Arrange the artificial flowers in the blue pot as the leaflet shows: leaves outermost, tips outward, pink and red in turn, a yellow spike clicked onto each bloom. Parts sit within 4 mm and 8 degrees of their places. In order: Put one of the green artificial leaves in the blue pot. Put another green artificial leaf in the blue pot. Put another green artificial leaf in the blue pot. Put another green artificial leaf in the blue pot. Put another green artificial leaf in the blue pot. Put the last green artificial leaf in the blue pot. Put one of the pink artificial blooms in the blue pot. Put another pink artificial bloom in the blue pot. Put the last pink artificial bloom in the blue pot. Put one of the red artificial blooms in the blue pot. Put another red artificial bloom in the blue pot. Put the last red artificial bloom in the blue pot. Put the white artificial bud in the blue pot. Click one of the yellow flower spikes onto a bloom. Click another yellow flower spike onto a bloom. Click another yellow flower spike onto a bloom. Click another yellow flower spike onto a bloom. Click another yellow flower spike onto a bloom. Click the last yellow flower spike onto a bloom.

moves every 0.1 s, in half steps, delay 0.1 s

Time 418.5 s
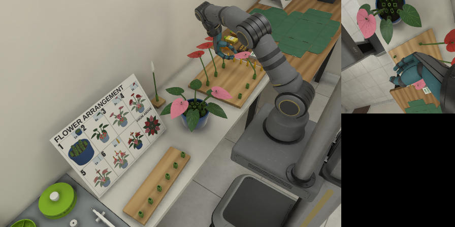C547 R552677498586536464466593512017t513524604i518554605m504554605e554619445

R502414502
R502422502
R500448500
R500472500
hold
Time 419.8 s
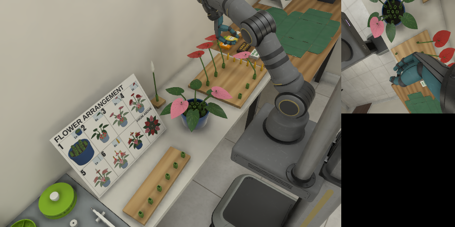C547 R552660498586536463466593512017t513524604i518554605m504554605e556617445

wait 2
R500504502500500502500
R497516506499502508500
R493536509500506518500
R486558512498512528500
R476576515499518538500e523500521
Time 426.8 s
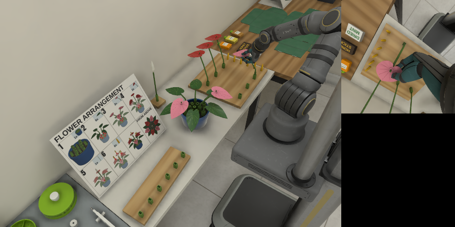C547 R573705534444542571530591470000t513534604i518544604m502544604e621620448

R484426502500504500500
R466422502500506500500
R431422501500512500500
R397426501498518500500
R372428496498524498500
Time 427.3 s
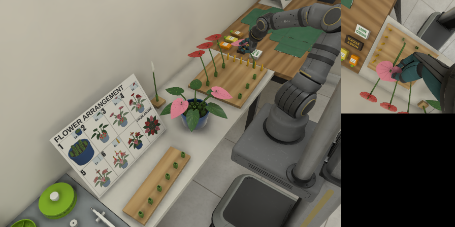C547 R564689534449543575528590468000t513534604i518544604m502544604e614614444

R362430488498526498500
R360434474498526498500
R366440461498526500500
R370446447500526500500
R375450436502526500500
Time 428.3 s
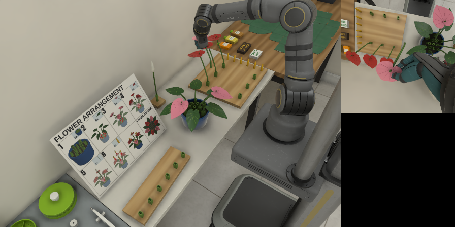C547 R513667512479543588515590460000t513534604i518544604m502544604e584607442

R422498369506520503500
R437522381504516502500
R450548403504512502500
R464576435
R475592460
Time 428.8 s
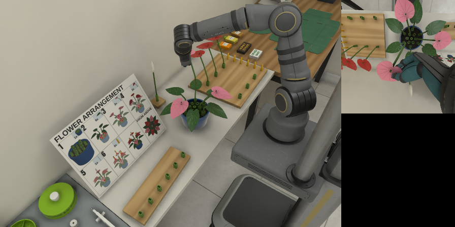C547 R498672486490539592508592462000t513534604i518544604m502544604e571608440

R484588482
R491574491498500502500
R497546496
hold
hold
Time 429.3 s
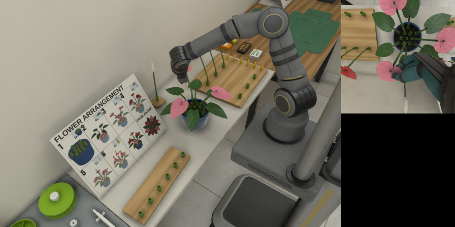C547 R495686483490539592508592462000t513534604i518544604m502544604e566612444

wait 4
R502500502
hold
hold
R501506504504498502500
R503512504505496507500
R504516502
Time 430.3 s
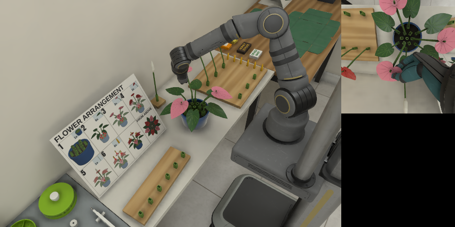C547 R496687483489538592507592463000t513534604i518544604m502544604e567611444

R504514502
R502512500
R500510500
R500510500
R500510502e499504510
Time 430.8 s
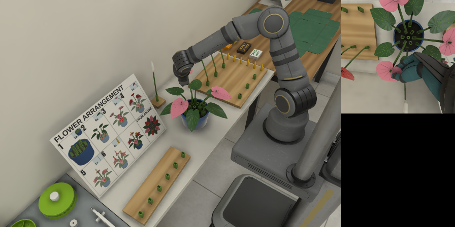C547 R496689483487537592506593464000t513534604i518544604m502544604e567611444

R500510502e499504510
R500508502e499504508
R500506500
hold
hold
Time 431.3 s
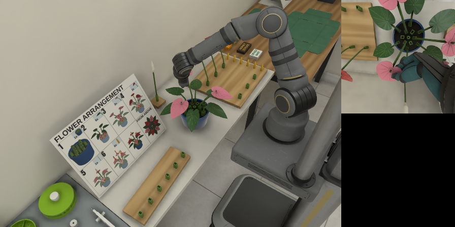C547 R496691483487537592506593464000t513534604i518544604m502544604e566612445

hold
R502512502
R502524500502500500500
R502532500
R500530500
R500520500
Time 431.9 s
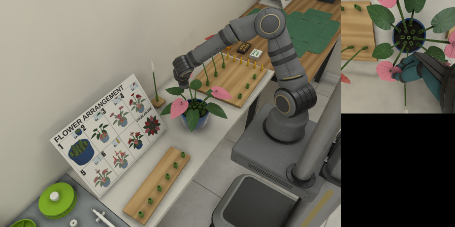C547 R496695483487536593505593465000t513534604i518544604m502544604e564614447

hold
hold
hold
Rt499501500i500499500m501500500
R498498500t499500500i499500500
R483496488t500499500i500501500m500501500
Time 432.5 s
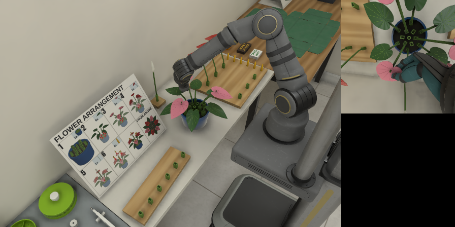C547 R496697483487536593505593465000t512533605i518545605m503545604e564614447

R465490475
R446484463t500499500i501502500m499502500
R437478458t500498500i500503500m499503500
R437470458t500494500i500506500m500506500
R444464465t500493500i500508501m500507501
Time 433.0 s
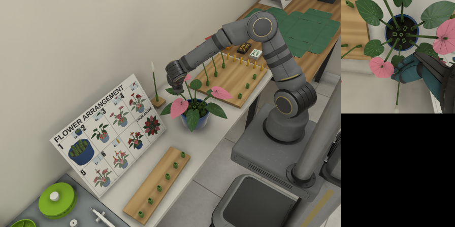C547 R488695478487536592506593465003t512532605i518547605m502547604e559617447

R460456481t500494500i500506501m501506501
R480452501498500498500
R508452529495498493500
R537456555493494489500
R564466579494486487500
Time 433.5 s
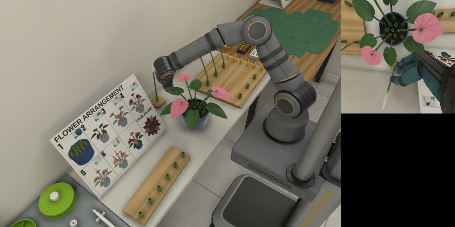C547 R481685476488538592508593463017t512525605i518554605m503554605e557617446

R583480589493478489500e581468514
R589494590493470493500
R588506584494464497500
R581516575496458499500
R576524566498456502500
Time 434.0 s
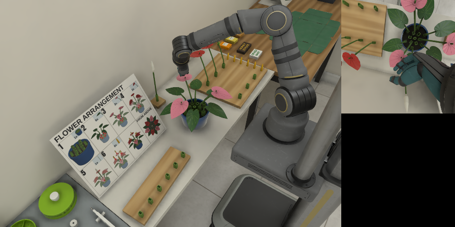C547 R498683494472543586521590462017t512525605i518554605m503554605e575610447

R571532562499456504500
R565538561501458506500
R554540563501466504500
R542538564501476504500
R524526545502486502500
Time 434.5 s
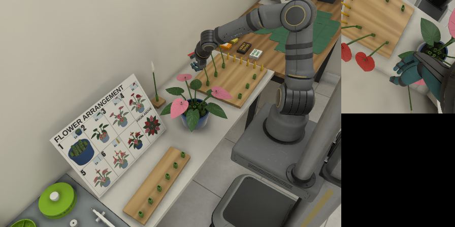C547 R510689505448542575528591469017t512525605i518554605m503554605e586609447

hold
R503504506
R502500502
hold
R501500504
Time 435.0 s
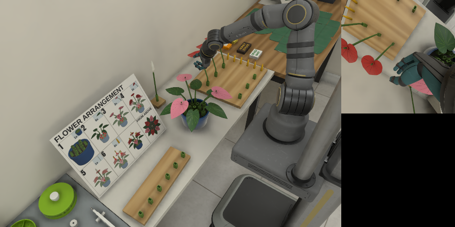C547 R513693511443541572529591471017t512525605i518554605m503554605e589611450

R503506521498502500500
R507512539496502501500
R509518556
R508520560
R507520555
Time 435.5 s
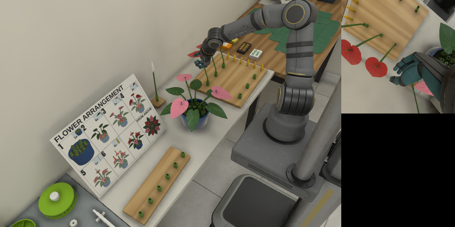C547 R515695518444542571528591469017t512525605i518554605m503554605e590615456

R504518545
R504512529
R502506514
hold
hold
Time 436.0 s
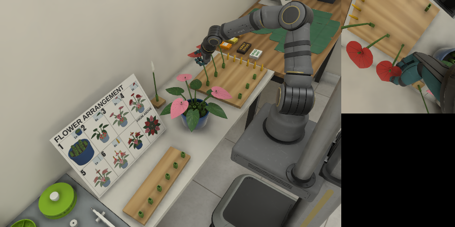C547 R515698525444542571528591469017t512525605i518554605m503554605e590618460

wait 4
R498500500
hold
R498500500498500500500
R500498500
hold
Rt501507500i500494500m500495500
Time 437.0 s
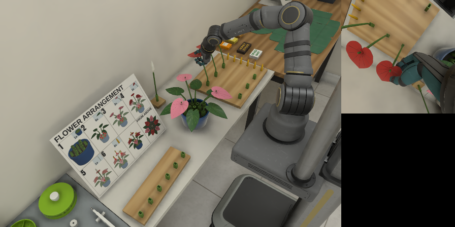C547 R515698525444542571528591469017t512525605i518554605m503554605e590619460

R500500500t501510499i500489499m500489498
hold
hold
Rt500503500
Rt500505500i499497499m501499500
Rt500506499i499497498
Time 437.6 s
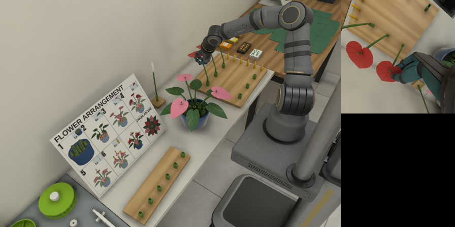C547 R515698525444542571528591469000t513533604i518545605m503544604e590618460

Rt500508498i498496498m501498500
Rt500509497i499495497
Rt500509496m500497499
Rt500509495i501494498m500497498
hold
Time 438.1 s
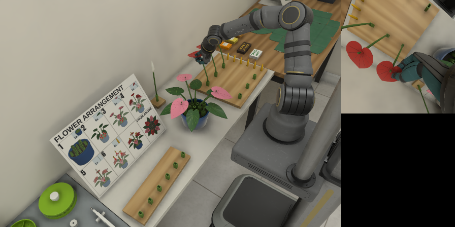C547 R515698525444542571528591469000t513534604i517544604m504544605e590618460

hold
hold
R500480500
R500462500
R500444500
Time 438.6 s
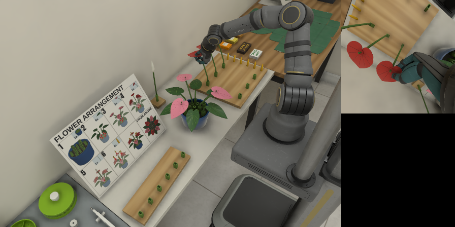C547 R515695525444542571528591468000t513534603i518544604m504544604e591618459

R500436500500502500500
R500420498502510500500
R501408496502522500500
R502398488502540498500
R502394482502556498500
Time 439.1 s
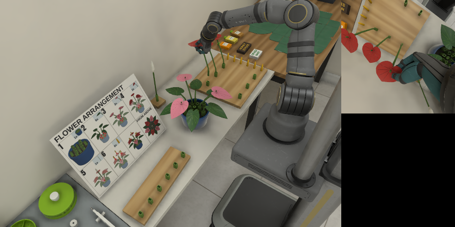C547 R516680524450542576526591467000t513534603i518544604m504544604e592614455

R503402476502566496500
R504414470502568498500
R506430467504568499500
R507440463504568499500
R507450459504570499500
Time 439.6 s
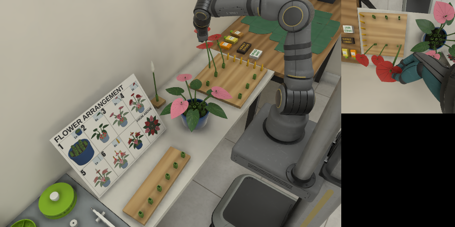C547 R519660518495540591507591460000t513534603i518543604m504544604e582608445

R506458454502570498500
R507468448502570498500
R507476444502570498500
R506486438502572498500
R504496434502570500500
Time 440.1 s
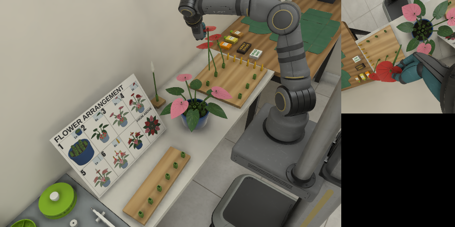C547 R522653506542539582487592463000t513534603i518544604m504544604e573610445

R503512430502568500500
R499526429502562500500
R491546430500552500500
R484560435500540500500e476518515
R477572443500524500500
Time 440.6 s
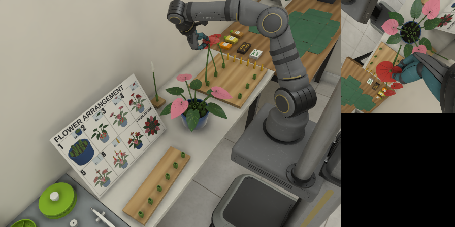C547 R522658492571538559474592472000t513534603i518544604m504544604e567612446

R472578450
R473572460
R478560469
R488536482
hold
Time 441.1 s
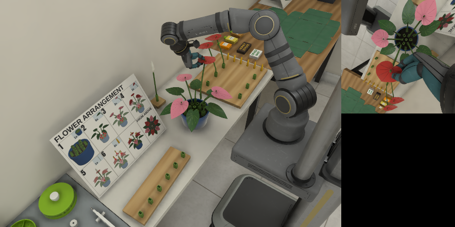C547 R517673482575538554472593474000t513534603i518544604m504544604e562616449

R500504498
hold
hold
R500500502499502506500
R502502502500504512500
R502504500500504512500
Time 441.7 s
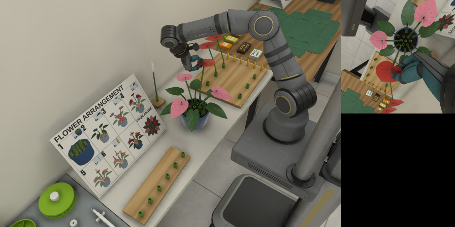C547 R516674481575539554470592474000t513534603i518544604m504544604e563616449

R502506500501502508500
R500508500
R500510502
R500512502
R502512502
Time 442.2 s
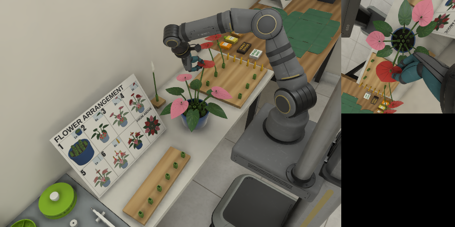C547 R517676481574542553466591475000t513534603i518544604m504544604e564615448

R502510502
R502510500
R500510500
R500510500
hold
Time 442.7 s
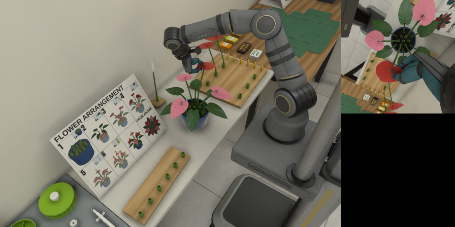C547 R517678481574542553466591475000t513534603i518544604m504544604e563615449

hold
hold
hold
R502512502498500502500
R503524504
R503532506498502504500
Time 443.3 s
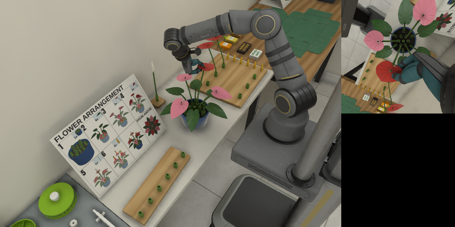C547 R517680481573543553465590475000t513534603i518544604m504544604e563616449

R503530504498500502500
R502522502498500502500
hold
hold
hold
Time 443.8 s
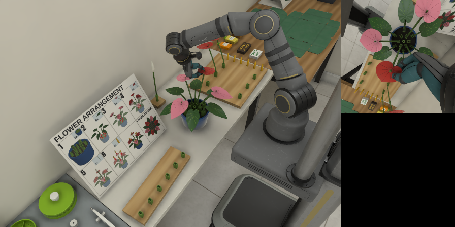C547 R517685482573544552464590474000t513533603i518543604m504544604e563617450

Rt499501500i499500500m499500500
R496498501t500501500i500501500m499500500
R480490499t500500499m500501500
R462482499t500500499i501501500m500501500
R448478499t500498500i500501500m501502500
R446476497t500497500i500502500m500502500
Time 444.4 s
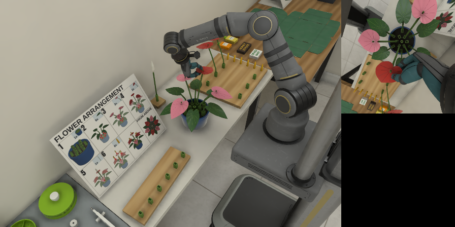C547 R513683482573545552464589473001t512532603i518545605m504546604e559619451

R459474493t500494501i500506500m501507500
R478470485t500494501i500507500m500507501
R508464473m500506501
R531462464t500497500
R546460458
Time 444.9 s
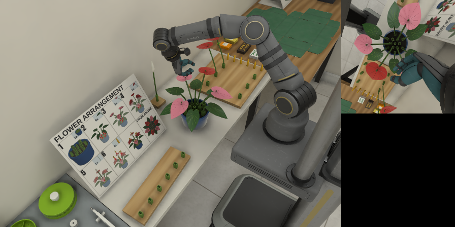C547 R507677478573545552464589474015t512526604i518554605m504553605e558618449

R548466460
R534476474
hold
hold
Rm500501500
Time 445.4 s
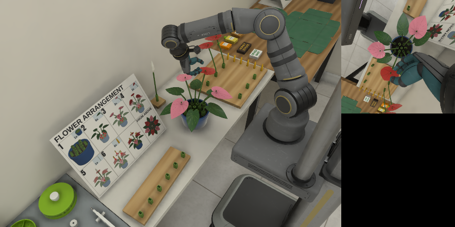C547 R515672472573545552464590474017t512525604i518554605m504554605e564612444

hold
hold
hold
R486482500
R476468501500498500500
R476462517501492496500
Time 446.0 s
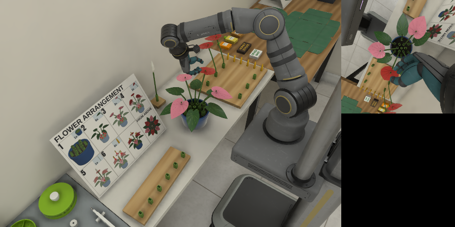C547 R513669472573545552464589474018t512525604i518555605m504555605e563613444

R487472539501482490500e484516516
R506490565502468484500e497514520
R522508583503456480500
R532524597501446480500
R534532599500440482500
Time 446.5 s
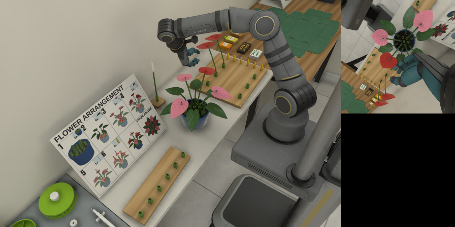C547 R514668486563537569481593468018t512525604i518555605m504555605e562615448

R532540599498434484500
R528546594498428488500
R525550590497426490500
R523552584499424494500
R520552577499426496500
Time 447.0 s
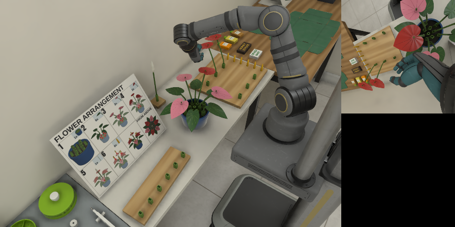C547 R518676505529533590506593463018t512525604i518555605m504555605e570614450

R517554571498428498500
R517556571498432500500e550500517
R519558571498438502500
R523556572500452502500
R522546565500468502500
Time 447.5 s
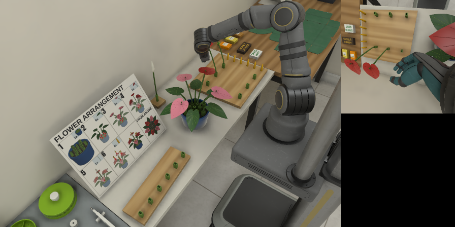C547 R521689523479534592525592471018t512525604i518555605m504555605e582613454

R516530546
R509514525500494502500
hold
hold
hold
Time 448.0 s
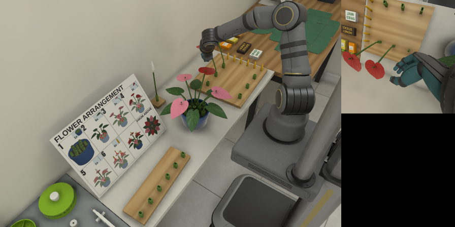C547 R523693528472534590526593473018t512525604i518555605m504555605e584615456

R506508517
R512516536
R515522552
R517522557
R513518552
R510514544
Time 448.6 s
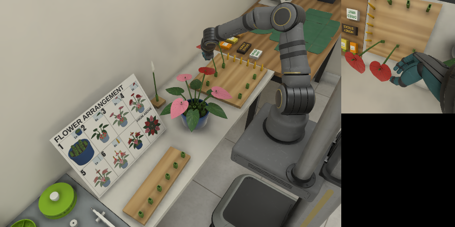C547 R525696536472534590526593473018t512525604i518555605m504555605e584619461

R507506527502500500500
R502502512
hold
hold
Rt501505500i499494500m500494500
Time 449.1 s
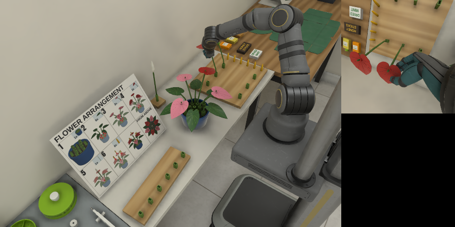C547 R526698541473533590526593474018t512525604i518555605m504555605e584622463

Rt501510500i499490499m500489498
Ri500490499
Ri500494499m500494499
Rt500503500
Rt500505499i500498500
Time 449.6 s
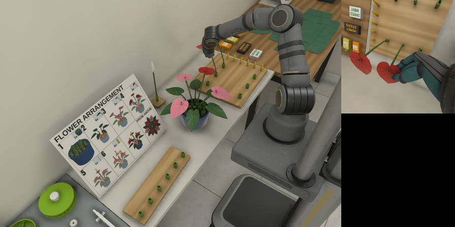C547 R526698541473533590526593474000t513532605i518545604m504544604e584622463

Rt500507499i500497500
Rt500508497i499496499m499499499
Rt500509497m499498499
Rt500510495i499496497
Rt501511495m500497498
Ri501497497
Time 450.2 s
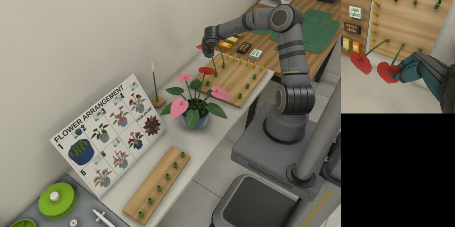C547 R526698541473533590526593474000t512534604i517544604m503544604e584622463

Rt501512495i501495497m501497498
R500498502
R500482500
R500462500
R500442500
R500432500
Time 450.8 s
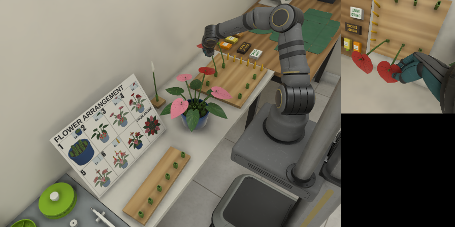C547 R526694541473533590526593474000t513535603i519545603m504544603e585620462

R500420502
R498404500
R491382495500502498500
R480370485500506498500e497478473
R452374468502510496500
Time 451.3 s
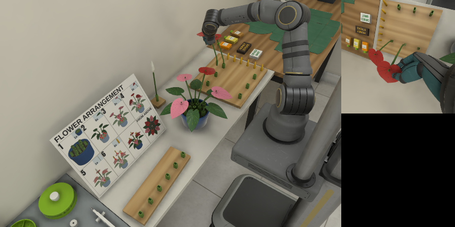C547 R526674541473533590527593474000t513535603i519545603m504544603e586615456

R426390446504516497500
R403412427506516497500
R394432414506514497500
R391448403504508497500
R394458396504502497500
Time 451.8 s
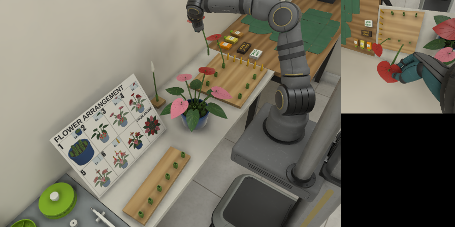C547 R508654527483531593526593474000t513535603i519545603m504544603e574614452

R399466388502494498500
R404472383502488500500
R411476380500480500500
R415482376500472502500
R422488373498464504500
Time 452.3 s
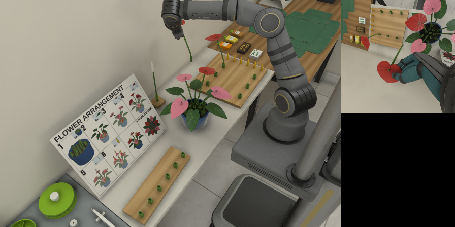C547 R487647503476530592529593477000t513535603i519545603m504544603e563614446

R430496370496456503500e499488478
R442506370495450505500
R458518374495448505500
R482534389495450507500
R508550408495458505500
